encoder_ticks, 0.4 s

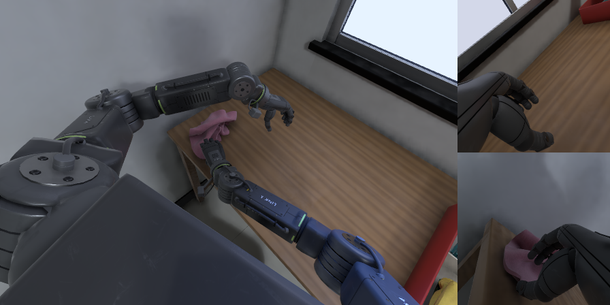R joints 38 -9 -92 72 -30 -31 77, 389 303 25, 33 47 -82, 47 67 57, 32, tips 12 17 104, 18 62 105, 4 61 105, -11 62 102, -23 64 92. L joints 48 48 -56 104 69 -51 7, 534 125 142, -1 -22 -98, -76 64 -14, 44, tips 13 -11 105, 18 -67 105, 3 -67 105, -11 -68 102, -23 -70 92. Torso joints 717. Base. Head 32 57. Camera 113 39 614, 46 29 -84, 53 -85 0
2485,1950,998,2866,1702,1692,2921,32,12,17,104,18,62,105,4,61,105,-11,62,102,-23,64,92,2594,2596,1415,3230,2835,1468,2125,44,13,-11,105,18,-67,105,3,-67,105,-11,-68,102,-23,-70,92,717,0,0,2048,2413,2698

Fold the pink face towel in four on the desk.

2488,1939,1000,2852,1705,1697,2922,32,13,17,104,17,62,105,4,61,105,-11,62,102,-23,64,92,2594,2596,1415,3230,2835,1468,2125,44,13,-11,105,18,-67,105,3,-68,105,-11,-68,102,-23,-69,92,717,0,0,2048,2413,2697
